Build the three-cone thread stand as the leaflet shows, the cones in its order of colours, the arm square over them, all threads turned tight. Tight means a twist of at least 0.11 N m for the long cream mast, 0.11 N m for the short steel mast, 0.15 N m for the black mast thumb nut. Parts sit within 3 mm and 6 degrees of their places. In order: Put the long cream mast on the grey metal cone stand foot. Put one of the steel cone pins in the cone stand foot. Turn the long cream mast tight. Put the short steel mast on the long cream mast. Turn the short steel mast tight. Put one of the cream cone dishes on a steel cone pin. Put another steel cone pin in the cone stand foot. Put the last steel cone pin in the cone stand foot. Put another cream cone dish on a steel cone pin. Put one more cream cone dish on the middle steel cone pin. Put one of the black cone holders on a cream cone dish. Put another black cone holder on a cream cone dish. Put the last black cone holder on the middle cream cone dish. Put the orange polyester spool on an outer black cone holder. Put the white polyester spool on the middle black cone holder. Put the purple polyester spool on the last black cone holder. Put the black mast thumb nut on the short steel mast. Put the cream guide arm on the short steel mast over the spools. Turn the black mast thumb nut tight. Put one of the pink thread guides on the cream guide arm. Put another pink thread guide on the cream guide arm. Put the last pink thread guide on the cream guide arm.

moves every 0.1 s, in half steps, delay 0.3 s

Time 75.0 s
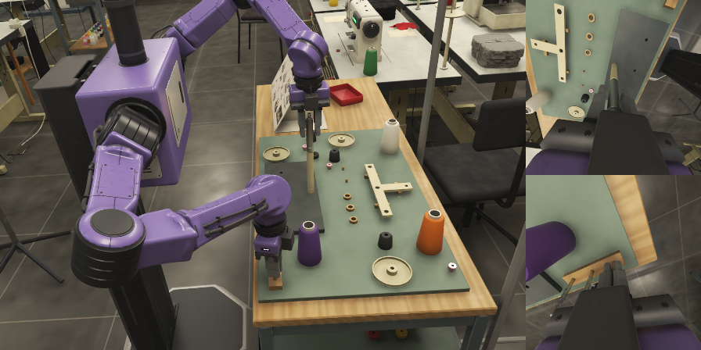C534 R494684423500600500475500403007e440603365 L520642502500600500403500477017e482564573

L500500500500636500500
L500500500500636500500
L500500500500636500500
L500500500500634500500
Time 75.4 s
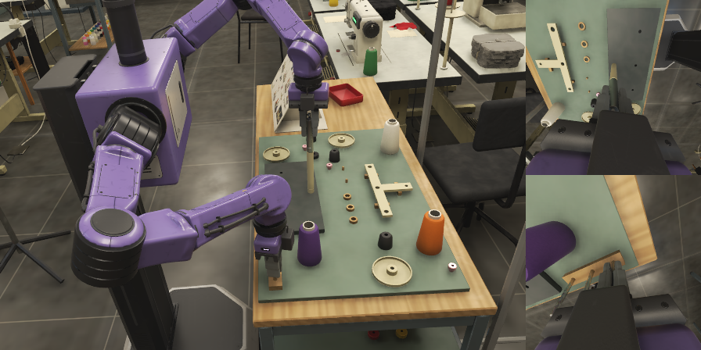C534 R494684423500600500475500403007e440603365 L520642502500600500407500537017e483566574

L502500499500636500500
L502500499500636500500
L502500499500636500500
L502500499499634498500
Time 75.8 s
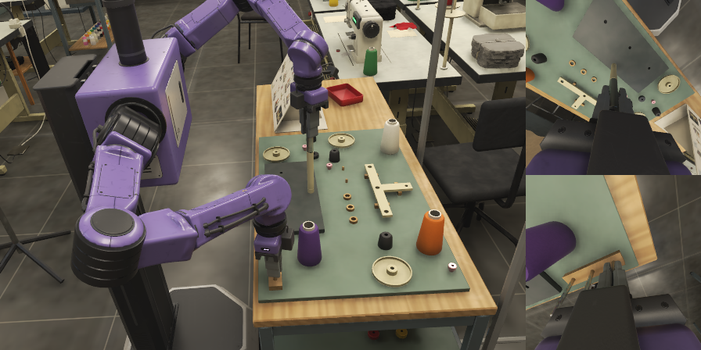C534 R494684423500600500475500403007e440603365 L520642502500600500465500594017e484567575

L502500499499634498500e500498500
L502500499499636498500
L502500499499636498500
L502500499499636498500
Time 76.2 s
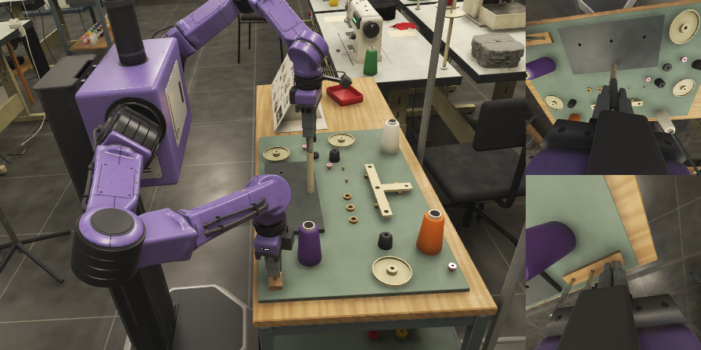C534 R494684423500600500475500403007e440603365 L520642502499600500546500589017e484568575

L502500499500636500500
L502500499500636500500
L502500499500636500500
L502500499499636498500
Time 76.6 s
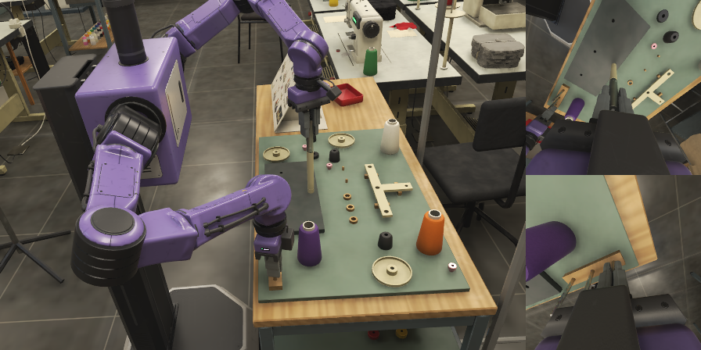C534 R494684423500600500475500403007e440603365 L520642502500600500597500525017e484568575

L502500499500634500500
L501500497500634500500
L501500497500636500500
L500500500500636500500
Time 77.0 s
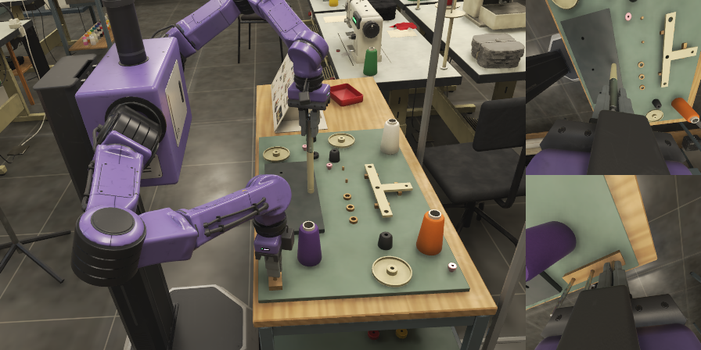C534 R494684423500600500475500403007e440603365 L520642502500600500583500445017e485569576

L500500500500636500500
L500500500500628500500
L500500500500590500500
hold
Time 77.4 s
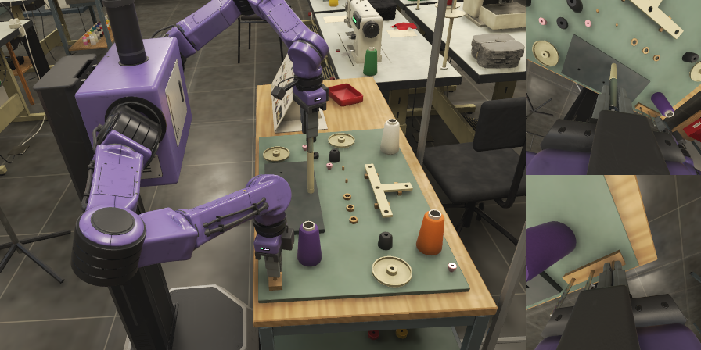C534 R494684423500600500475500403007e440603365 L520642502500600500515500401017e485569576

hold
hold
hold
L500500500500458500511
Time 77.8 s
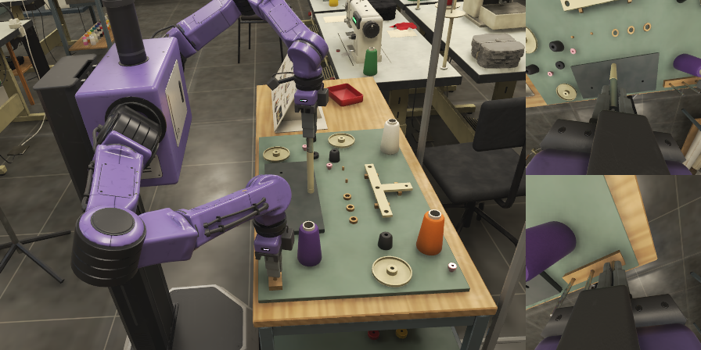C534 R494684423500600500475500403007e440603365 L520642502500600500466500406017e485570576

L500500500500414500500
L500500500500382500500e498494497
L500500500500374500500
L500500500500374500500
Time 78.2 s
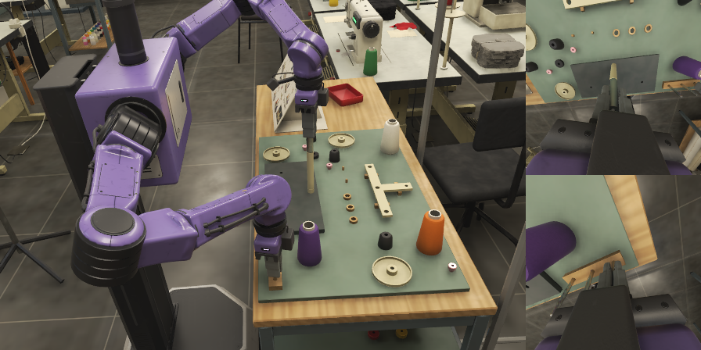C534 R494684423500600500475500403007e440603365 L520642502500600500487500401028e485570576

L499500498500374500500
L500500500500374500500
L500500500500374500500
L500500500499374498500
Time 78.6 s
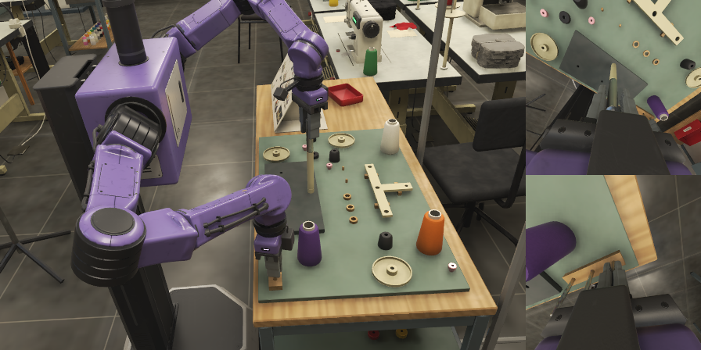C534 R494684423500600500475500403007e440603365 L520643502500600501568500426028e485569576

L500500500499376498500
L500500500500376500500e496494498
L500500500500374500500
L500500500500374500500
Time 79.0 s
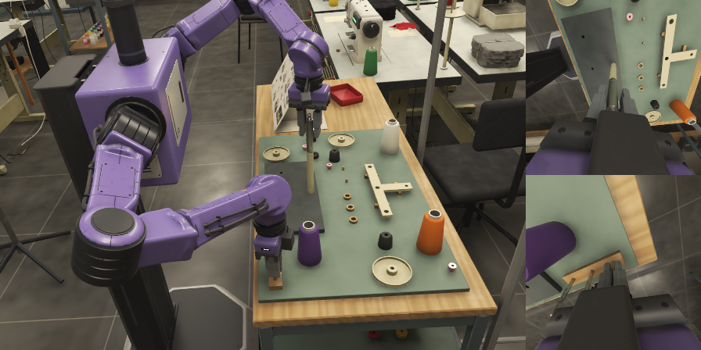C534 R494684423500600500475500403007e440603365 L520643502500600500599500485028e485569576

L500500500500374500500
L498500501500374500500
L500500500500374500500
L500498500500374500500
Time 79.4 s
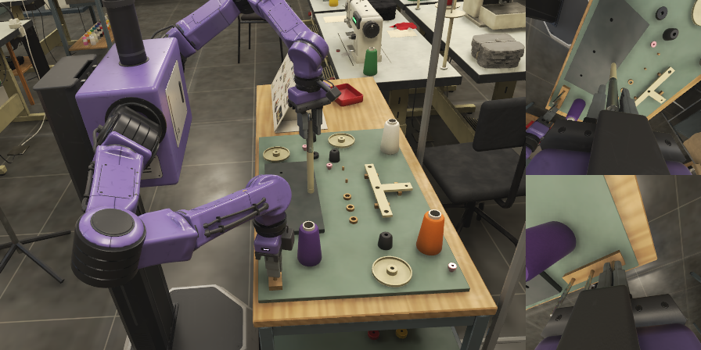C534 R494684423500600500475500403007e440603365 L520643502500600500581500558028e484568575

L500498500500374500500
L500500500500374500500e495490496
L500500500500376500500
L500500500500376500500
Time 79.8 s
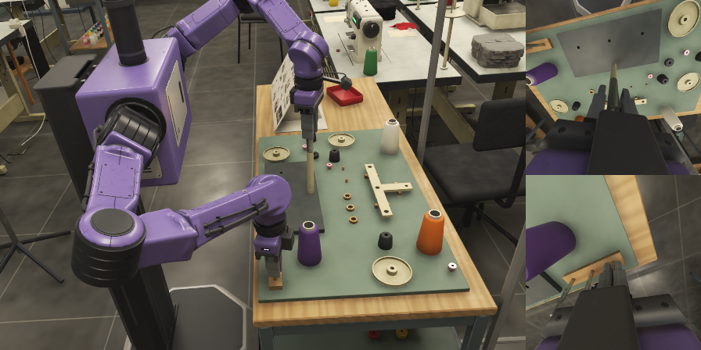C534 R494684423500600500475500403007e440603365 L520642502500600500507500600028e484568575

L500500500500374500500
L500500500500374500500
L500500500500374500500
L498500501500374500500
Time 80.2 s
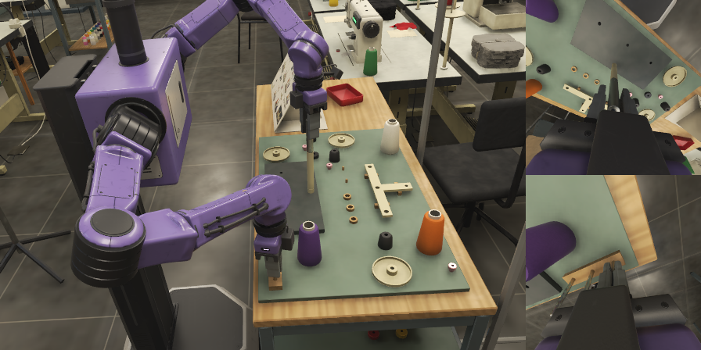C534 R494684423500600500475500403007e440603365 L520643502500600500443500582028e483566575

L498500501500390500472
L500500500500464500500
L500500500500548500500
L500500500500608500500
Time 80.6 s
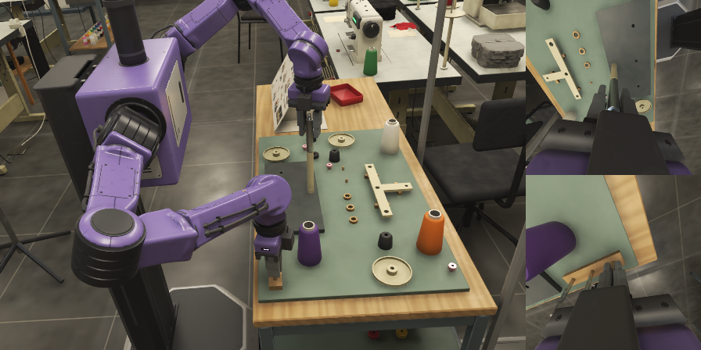C534 R494684423500600500475500403007e440603365 L520643502500600500402500521028e483565574

L500500500500628500500
L500500500500632500500
L500500500500634500500
L502500499500634500500
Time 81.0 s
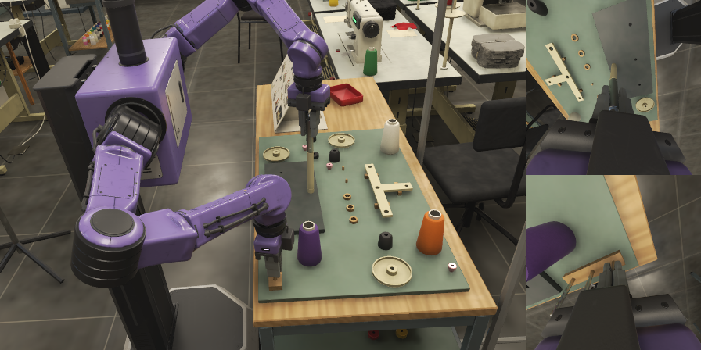C534 R494684423500600500475500403007e440603365 L520643502500600500420500560017e483566575

L502500499500634500500
L502500499500632500500e500498500
L502500499499632498500
L502500499499632498500
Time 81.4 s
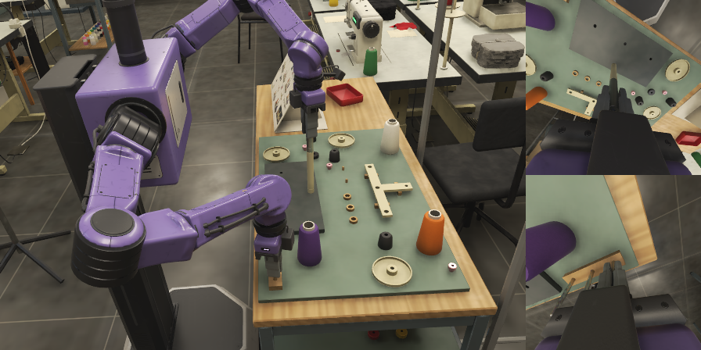C534 R494684423500600500475500403007e440603365 L520643502500600500490500600017e484568575

L502500499499634498500
L502500499499634498500
L502500499499634498500
L502500499499634498500
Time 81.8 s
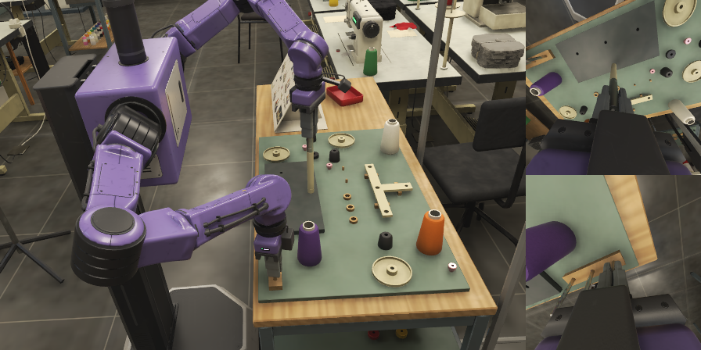C534 R494684423500600500475500403007e440603365 L520643502499600500566500575017e484568575

L502500499500634500500
L502500499500634500500
L500500500500634500500
L501500502500636500500
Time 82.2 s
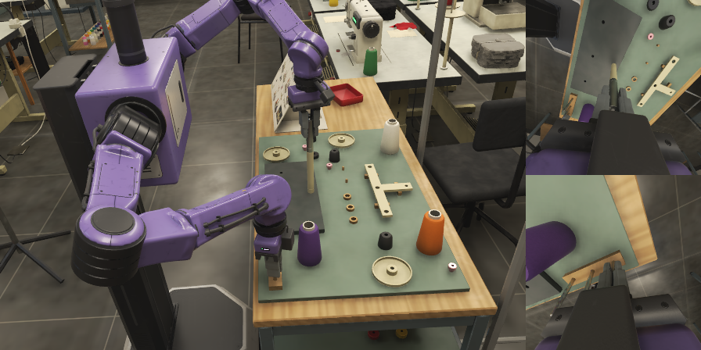C534 R494684423500600500475500403007e440603365 L520643502500600500600500504018e484569576

L501500502500636500500
L503500501500634500500
L502500499500634500500
L502500499500636500500
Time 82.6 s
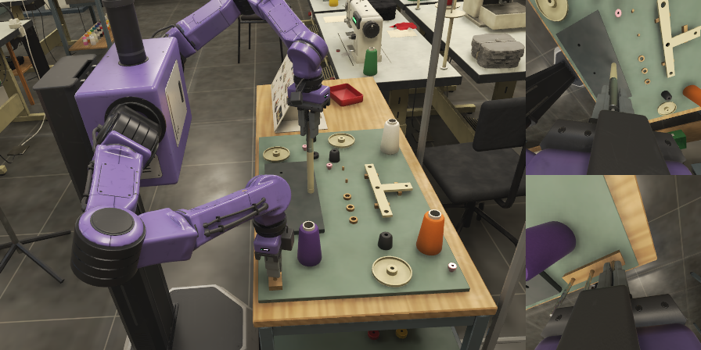C534 R494684423500600500475500403007e440603365 L520643502500600500563500423018e485569576

L500500500500628500500
L502500499500590500500
L500500500500546500500
hold
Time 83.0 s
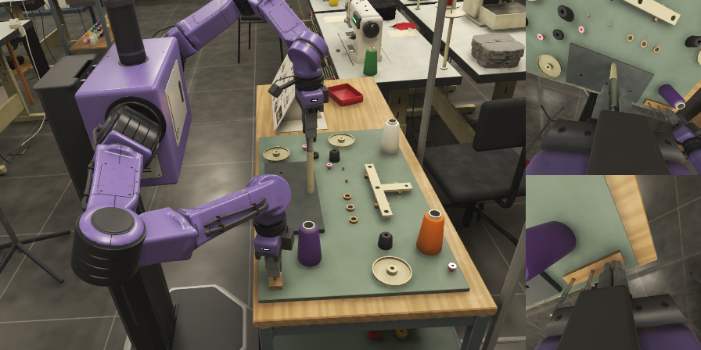C534 R494684423500600500475500403007e440603365 L520643502500600500498500400018e485570576

hold
hold
R500478500 L500500500500502500516
R500452500
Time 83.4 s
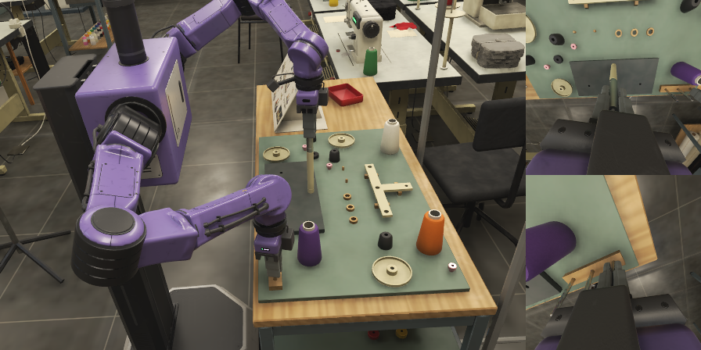C534 R494684423500600500475500403007e440603365 L520643502500600500479500402017e485570576

R500416500
R499394503500496500500 L500496500
R507384514498486501500 L500478500500500500500
R518394534498474501500 L500454500
R534434564498468501500e593360526 L500420500
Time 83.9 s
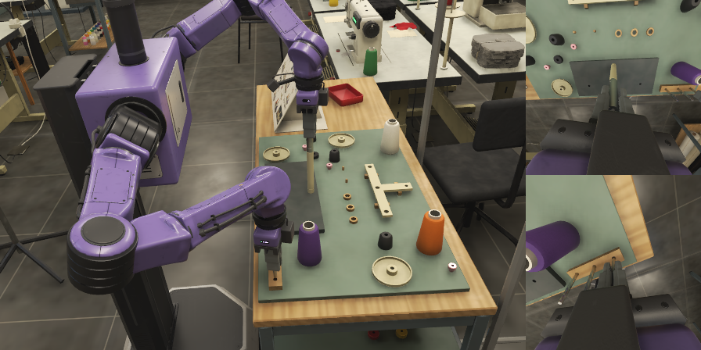C534 R494675423500600501475501403007e434609364 L520643502500600500478500402033e485570576

R547478592500468500500e621352552 L502400506500498500500
R545512617501468502500e640376576 L510404525500490500500
R537526628503470501500 L522430553500480500500
R523530632504470499500 L534478581500474500500
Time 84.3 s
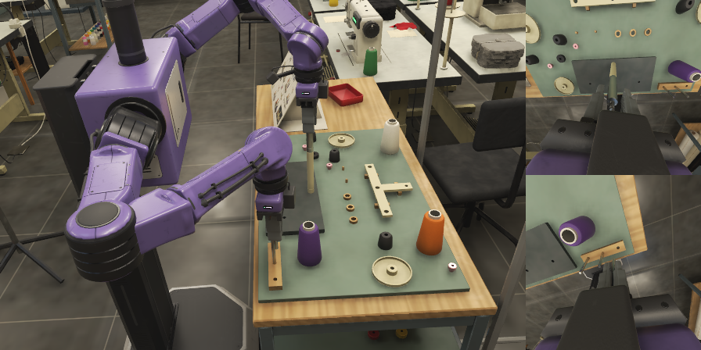C534 R498658430500600499490499401007e448589368 L520633502500600500478500402033e482565576

R512530633504470499500 L543520597500474500503e483506556
R496530632504470499500 L545552603501474502500e489522558
R484528625503472501500 L543566601500474500500e493530556
R480524604503476501500 L541574598500474500500
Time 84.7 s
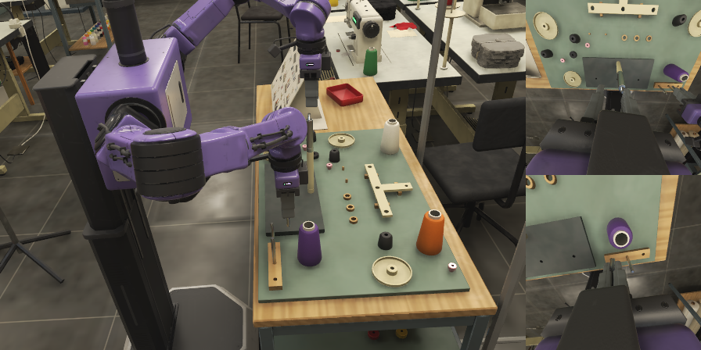C534 R504663451500600499508499400007e471577385 L525623512501600500490500401033e478563583

R481518579503482501500 L539580592500474500500
R487510545 L538588586500474500500
L537592581502474499500
L536592580502474499500
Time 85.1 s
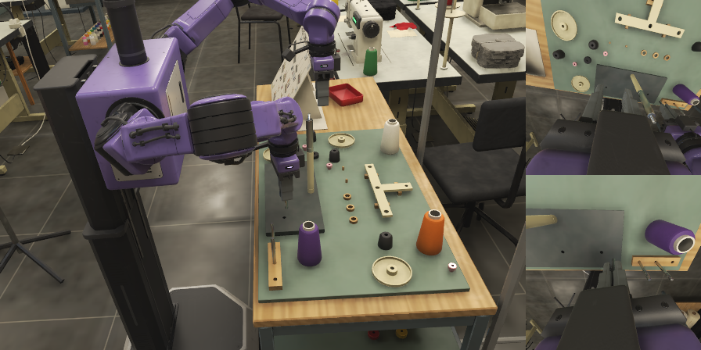C534 R502667472500600499525499403007e484576400 L532635530500600500506500400036e477569593

L536592580502476499500
L534594581500476500500
L534594581500476500500
L534594581500474500500
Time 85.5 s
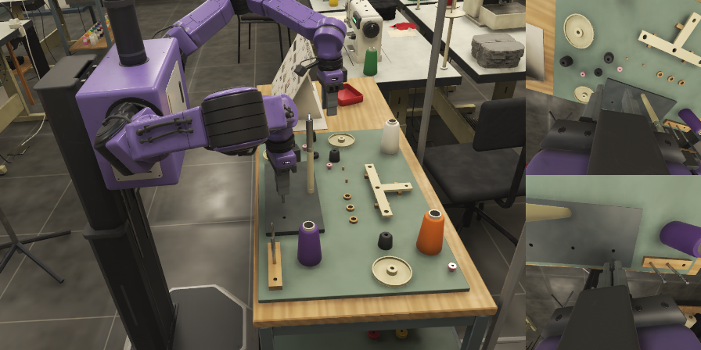C534 R501668476500600500527501404007e485576402 L539651545500600500522500402036e478577599

L534594581500474500500
L533594579502474499500
L532590575501476497500
L527574564501480497500
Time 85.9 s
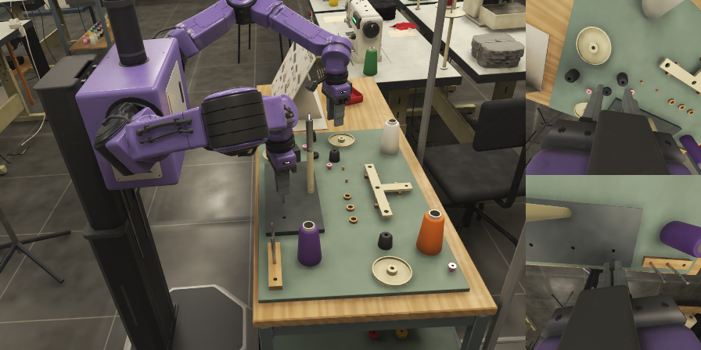C534 R501668476500600500527500404007e485576402 L545668559499600500537500407036e479586602

L520554547499486498500
L511528526500492500500
hold
hold
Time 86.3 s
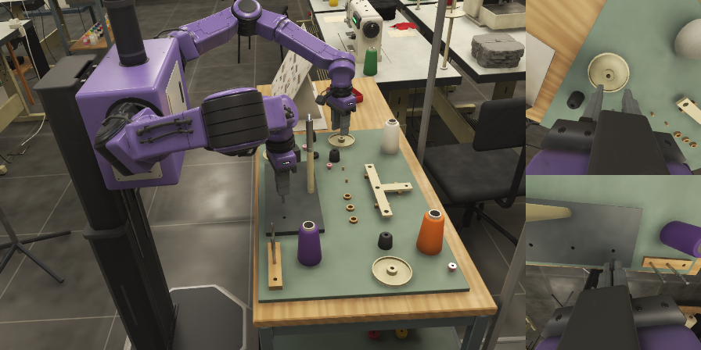C534 R501668476499600500527500404007e485576402 L550683572500600500549500413036e480594603

hold
hold
R500516500 L502514499
R500534500 L502528499
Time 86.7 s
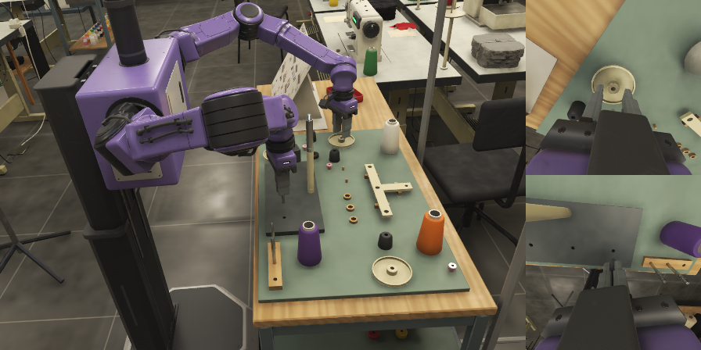C534 R501668476499600500527501404007e485576402 L551686574500600500551500414036e481595602

R500552500 L500534500
R500556500 L500528500500500500496
R500546500 L500516500
R498532501 L499508498500500500468
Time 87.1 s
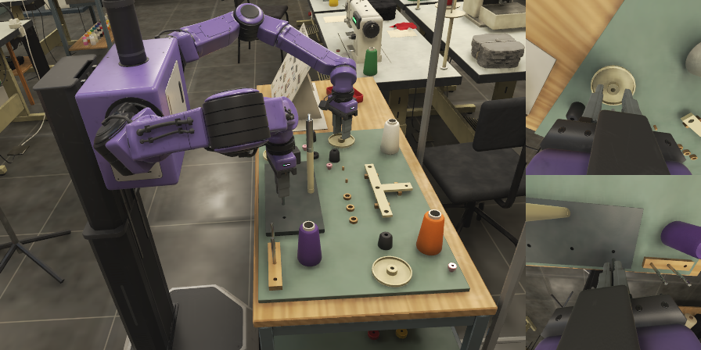C534 R501672476499600500527500404007e487578403 L552688574500600500551500414036e481597602

R500520500
R499516498
R500514500
R500512500
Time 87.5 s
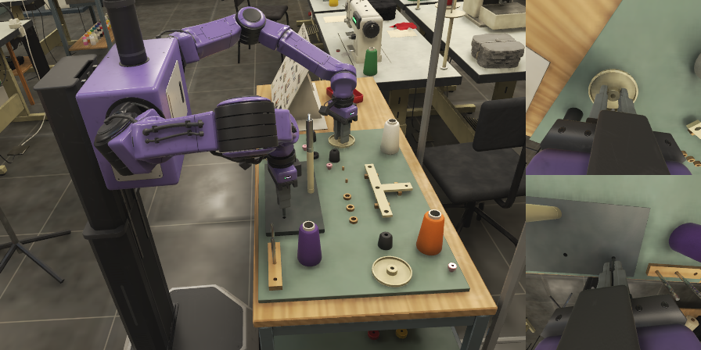C534 R501679476499600500527500404007e489582405 L552691574500600500551500414023e482599601

R500512500
R500512500
hold
hold
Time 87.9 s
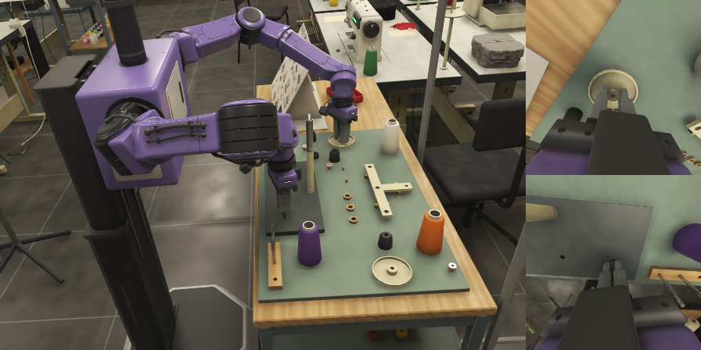C534 R501682476499600500527500404007e490583405 L551691574500600500551500414023e482599601

hold
R500500500500500500516
hold
hold
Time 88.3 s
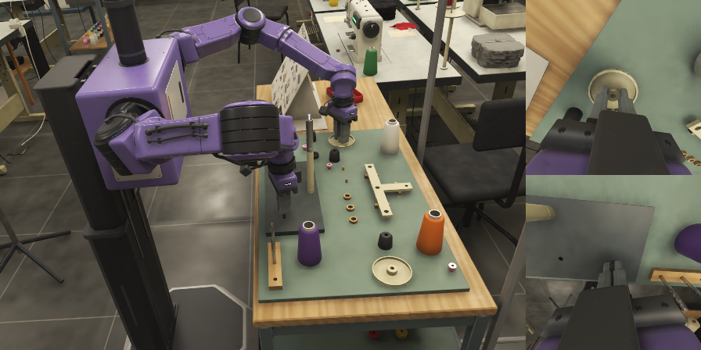C534 R501683476499600500527500404007e490584405 L551691574500600500551500414023e482599601

hold
R500488500
R500464500
R500430500
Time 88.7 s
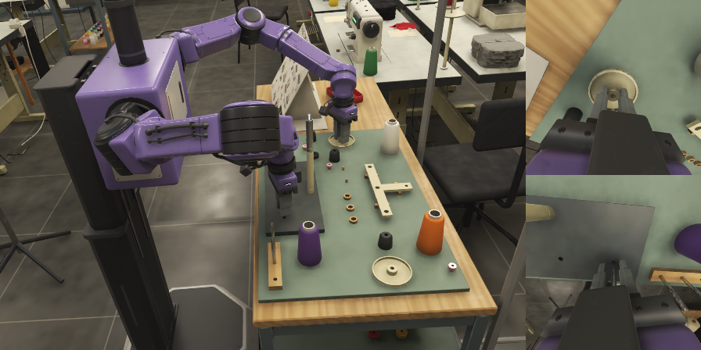C534 R501683476499600500527500404023e490584405 L551691574500600500551500414023e482599601

R499396498500502500500
R494394477500508500503
R490418439500516500500
R484458399498522501500
